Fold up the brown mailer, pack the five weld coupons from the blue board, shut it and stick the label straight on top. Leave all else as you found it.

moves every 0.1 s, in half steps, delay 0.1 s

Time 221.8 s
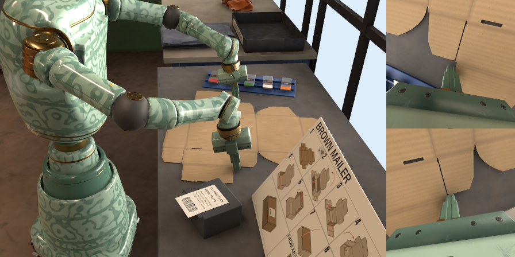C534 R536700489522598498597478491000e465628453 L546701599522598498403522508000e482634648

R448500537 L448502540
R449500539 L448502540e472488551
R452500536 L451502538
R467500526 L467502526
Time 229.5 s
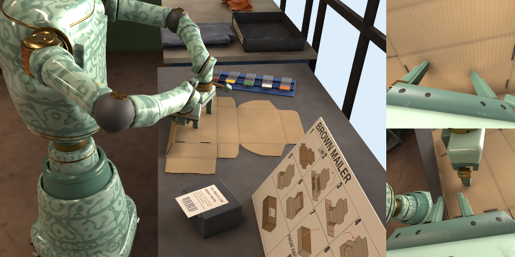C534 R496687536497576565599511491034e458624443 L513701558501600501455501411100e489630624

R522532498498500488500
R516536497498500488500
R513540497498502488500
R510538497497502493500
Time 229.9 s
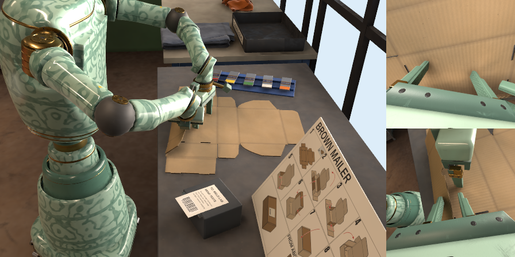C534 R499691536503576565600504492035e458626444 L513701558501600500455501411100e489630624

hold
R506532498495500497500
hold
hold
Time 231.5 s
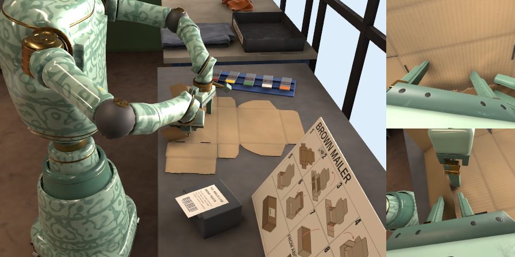C534 R500694536506576565600500491034e458628444 L513701558501600501454501411100e489630624

R488474482498496507500e493476488
R477438465497494513503e483454473
R484422449493500516503
R500436440484512521506
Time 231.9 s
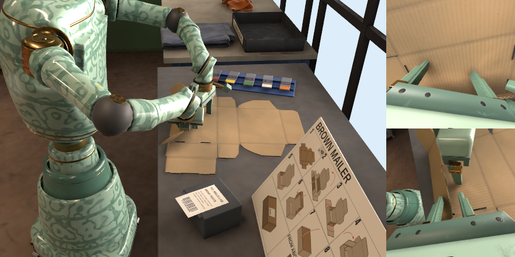C534 R498688532501577564600504493037e456623441 L513701558501600501455501411100e489630624

R522462438469528525500
R534494444457542527508
R544508446453550528500
R545514451455552527511
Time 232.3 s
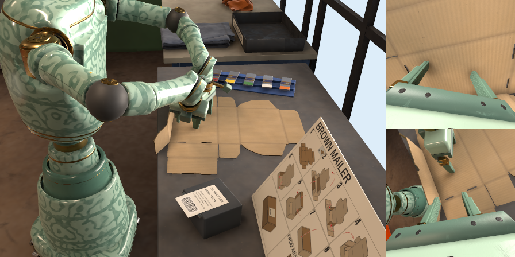C534 R501679520498588548595517472052e456611441 L513701558501600501455501411100e489630624

R546520458461558522500e542456551
R548528467467564514514
R550534472472568510500
R550536480476570509516
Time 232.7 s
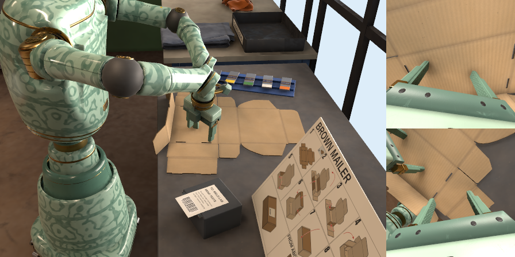C534 R512685510499598521566516427077e466602453 L513701558501600501455501411100e489630624

R552538494481572508500
R553542508484572505517e538522562
R553542521488570504500e536532566
R550542526491564505500e530546563
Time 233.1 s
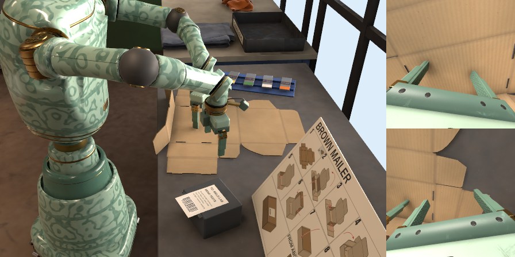C534 R524693510501600508519508402110e474606466 L513701558501600501455501411100e489630624

R530540522494540502500e518544542
R510538512e508532519
R501524504
R498508501502500499500
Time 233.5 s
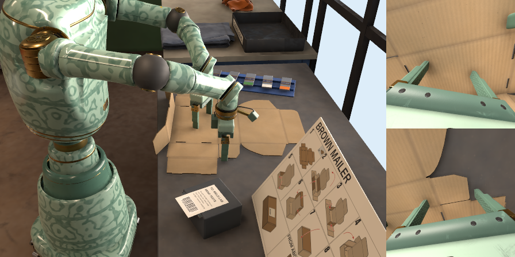C534 R529700513500600505495505400110e477612472 L513701558500600501455501411100e489630624

hold
hold
R501504507
R504504515
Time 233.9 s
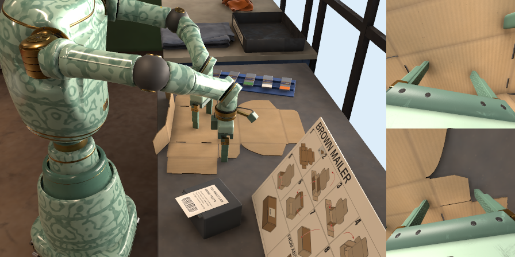C534 R529700514501600504495504400110e477612472 L513701558501600501455501411100e489630624

R505502519503498500500
R505500519503496500500
R503500513
R502498509
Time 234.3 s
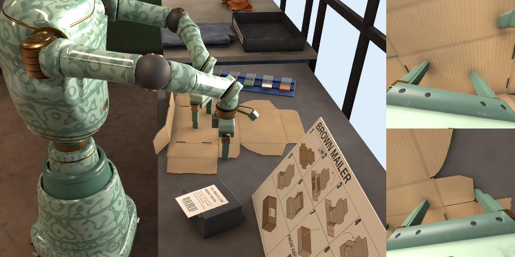C534 R530700516500600504495504400110e478613475 L513701558501600501455501411100e489630624

R501490507504500499500
R501482507507500499500
R501474507513500500500
R499468508518498500500
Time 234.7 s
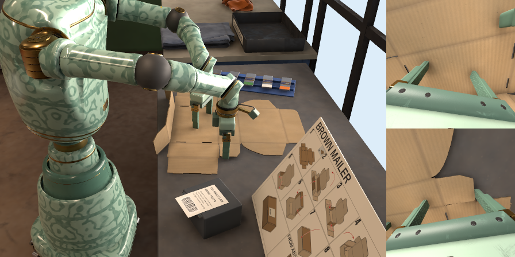C534 R530699516501600505495505400110e478612474 L513701558500600501455501411100e489630624

R499462511523498500500
R500460513524500498500
R500460516527500499500
R500458518528500500500
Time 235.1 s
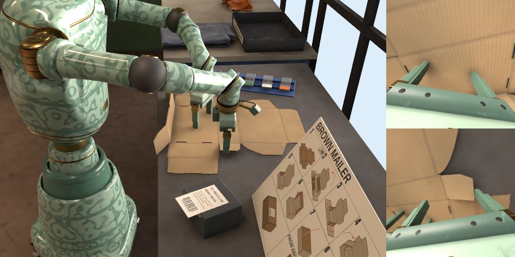C534 R530691517501598519496519402110e475611467 L513701558500600501455501411100e489630624

R500458523528500500500
R500462518527500499460
R498482488524498498500
R498502453520498499460
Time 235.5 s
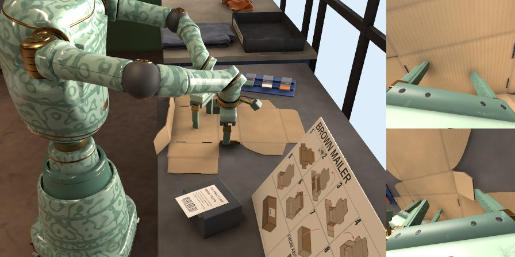C534 R530683521502593537496537407102e472611461 L513701558500600501455501411100e489630624

R497512436516500500460e468520454
R498514437516500500468e471522461
R498526450526500500500e475542469
R501540463536500499500e474570477
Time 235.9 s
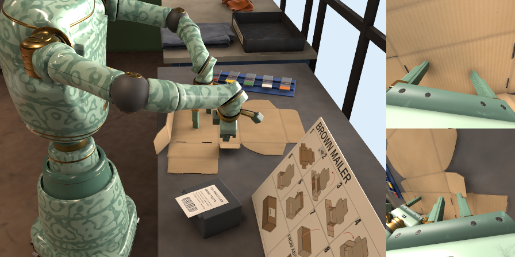C534 R530684509502587549497549413030e466616451 L513701558501600501455501411100e489630624

R515546477534500498500e484586503
R526546491529500497500e501584530
R525530521e510558538
R518510547503500500497e513532536
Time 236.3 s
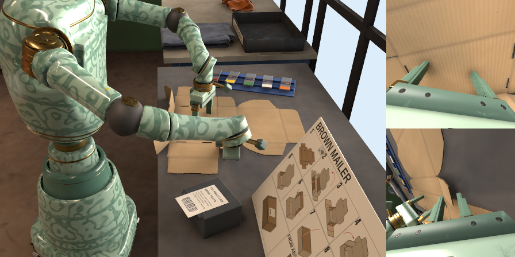C534 R533694504503572570498570428030e464635454 L513701558500600501455501411100e489630624

R514498555498500501500
R512498552498498504493
R513498548499494506500e525510549
R511500542499492506478e526514554
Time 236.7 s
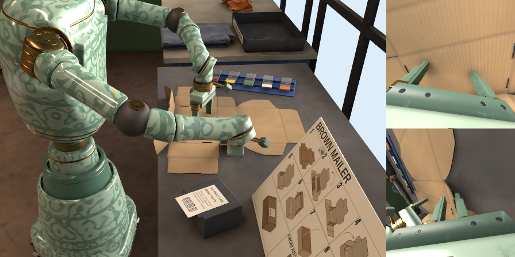C534 R536694515500572570497570428022e468637462 L513701558500600501455501411100e489630624

R506508521499496506500e515512537
R501506507
R499506506
R499506506
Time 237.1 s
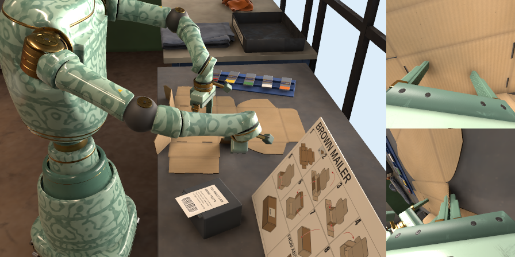C534 R537695517496572569497569428002e470639467 L513701558500600501455501411100e489630624

R499506506
hold
R499504506500500497500
R495498507500500477500
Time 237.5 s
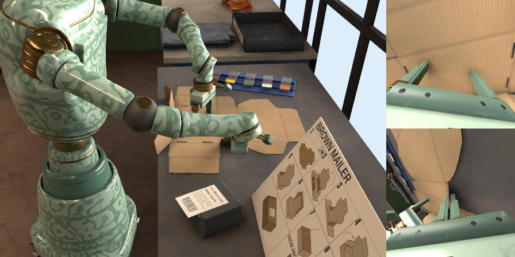C534 R537695517496572569498569428002e470639466 L513701558501600501455501411100e489630624

R491488508498500453500
R484482508496500438500
R478480508497498433500
R474482509496498431500
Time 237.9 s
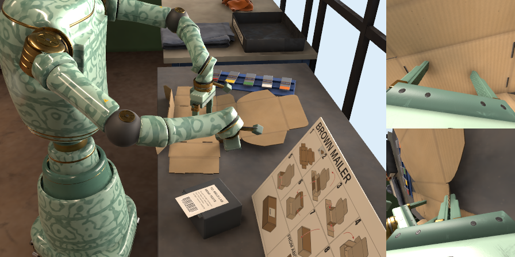C534 R536692517522571567519564426002e461640452 L513701558500600501455501411100e489630624

R468484508492500429500
R466488509490500436500
R466492512489500442500e437542476
R466494515489500445500e426576498
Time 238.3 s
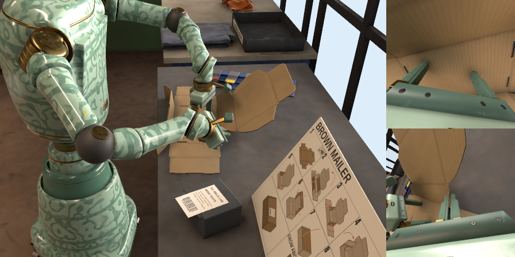C534 R531688517557554561543543421002e445643440 L513701558500600501455501411100e489630624

R465494518489502442500e414598518
R465494518490504444500e410598535
R476496515493500462500
R489498514496494488538
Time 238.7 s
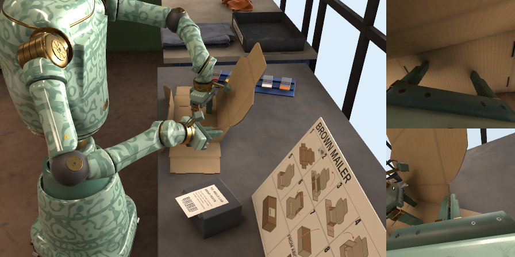C534 R525687518580530552549518414003e423666445 L513701558500600501455501411100e489630624

R498494523502484519500
R503494529508476545540
R505494516510476554522
R507496505511482548500e581390476
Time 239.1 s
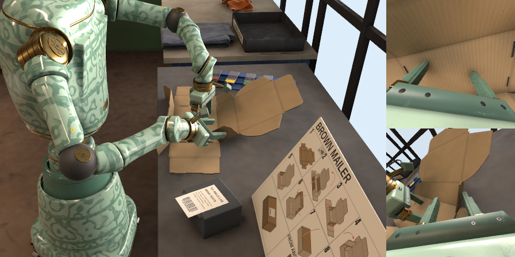C534 R526686523564543563553534423063e438650439 L513701558500600501455501411100e489630624

R508496501510486544500e557426495
R514496501513486544514e544468513
R520494502518482550500e538502531
R526496500524484555500
